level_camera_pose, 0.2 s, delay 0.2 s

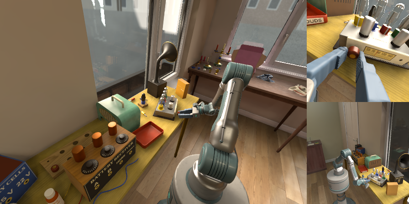R 267 656 840, -87 43 23, 26 -1 97, 27. Base. Camera 1645, 5 56 83, 100 -9 0
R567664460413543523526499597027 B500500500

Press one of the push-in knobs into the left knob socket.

R564664460413543524527499596000
